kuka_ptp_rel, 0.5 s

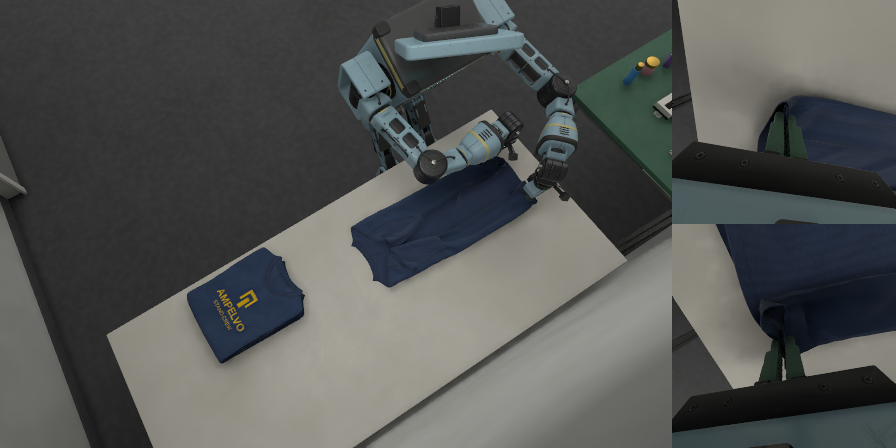R joints 105 -3 -88 90 79 -91 94, 401 106 65, -1 2 -100, -2 -100 -2, 7. L joints 103 17 -78 67 -105 93 48, 607 112 62, -1 0 -100, -1 -100 0, 3. Torso joints 403. Base. Camera 874 -775 1623, -33 14 -93, 52 85 -5

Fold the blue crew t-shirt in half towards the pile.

R: PTP_REL {A1 1.26, A2 1.56, A3 1.67, A4 2.47, A5 1.41, A6 -1.74, A7 0.67}
R: GRIP(8.2)
L: PTP_REL {A1 1.55, A2 -1.06, A3 0.56, A4 -0.13, A5 0.80, A6 1.65, A7 0.86}
L: GRIP(0.7)
